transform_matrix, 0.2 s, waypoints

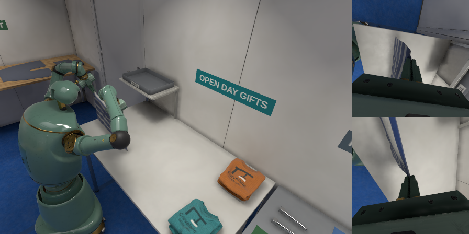R 414 -230 277, 34 0 -94, 94 -2 34, 3. L 416 215 283, 36 0 -93, 93 -1 36, 2. Base. Camera -31 -1174 997, 56 60 -56, 76 -65 5
right matrix: 0.020 0.941 0.339 0.414 1.000 -0.020 -0.004 -0.230 0.003 0.339 -0.941 0.277; gripper: 0.003
left matrix: 0.009 0.934 0.358 0.416 1.000 -0.009 -0.002 0.215 0.002 0.358 -0.934 0.283; gripper: 0.002
base: 0.000 0.000 0.000

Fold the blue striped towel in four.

right matrix: 0.020 0.946 0.324 0.431 1.000 -0.019 -0.006 -0.229 0.000 0.324 -0.946 0.258; gripper: 0.006
left matrix: 0.004 0.939 0.344 0.432 1.000 -0.009 0.011 0.214 0.013 0.343 -0.939 0.263; gripper: 0.000
